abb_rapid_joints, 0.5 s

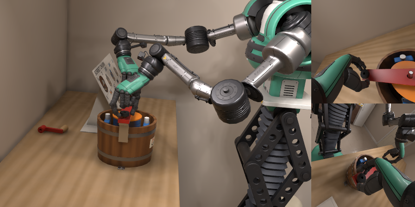R joints 61 23 -54 56 92 -98 -96, 504 -124 215, 0 0 -100, -55 84 0, 35, tips 15 22 124, 24 72 125, 6 72 125, -10 40 66, -21 39 59. L joints 42 28 -54 103 13 -98 77, 504 122 212, 0 -1 -100, -87 -49 0, 36, tips 15 -21 124, 23 -72 125, 6 -73 125, -10 -40 66, -21 -39 60. Torso joints 443. Base. Camera 396 1422 645, 1 -96 -29, -100 -3 8
T_ROB_R: MoveAbsJ [61.5,22.9,-54.4,55.7,92.1,-98.0,-95.8], vmax, fine, tool0;
T_ROB_R: g_MoveTo 35.4;
T_ROB_R: Set_thumb [15.0,21.8,124.3];
T_ROB_R: Set_index [23.8,72.3,125.2];
T_ROB_R: Set_middle [6.3,72.0,125.0];
T_ROB_R: Set_ring [-9.6,40.0,65.6];
T_ROB_R: Set_little [-21.0,38.8,59.5];
T_ROB_L: MoveAbsJ [42.2,28.1,-53.7,102.6,13.4,-98.5,77.3], vmax, fine, tool0;
T_ROB_L: g_MoveTo 36.0;
T_ROB_L: Set_thumb [15.0,-21.5,124.3];
T_ROB_L: Set_index [23.5,-72.3,125.5];
T_ROB_L: Set_middle [6.3,-72.5,125.0];
T_ROB_L: Set_ring [-9.7,-40.3,65.5];
T_ROB_L: Set_little [-21.4,-38.7,59.6];
Set_torso [442.7];
Set_base [0.0,0.0,0.0];

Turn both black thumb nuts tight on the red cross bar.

T_ROB_R: MoveAbsJ [60.6,23.9,-53.8,58.0,91.8,-96.1,-92.5], vmax, fine, tool0;
T_ROB_R: g_MoveTo 25.5;
T_ROB_R: Set_thumb [15.0,26.8,124.3];
T_ROB_R: Set_index [23.9,67.7,125.3];
T_ROB_R: Set_middle [6.3,68.0,125.0];
T_ROB_R: Set_ring [-9.6,40.0,65.4];
T_ROB_R: Set_little [-20.6,38.9,59.5];
T_ROB_L: MoveAbsJ [42.0,29.2,-53.6,103.4,14.4,-96.4,75.0], vmax, fine, tool0;
T_ROB_L: g_MoveTo 22.8;
T_ROB_L: Set_thumb [15.2,-28.9,124.3];
T_ROB_L: Set_index [23.5,-64.7,125.5];
T_ROB_L: Set_middle [6.3,-65.6,125.0];
T_ROB_L: Set_ring [-9.7,-40.3,65.7];
T_ROB_L: Set_little [-21.0,-39.1,59.3];
Set_base [0.1,0.1,0.0];
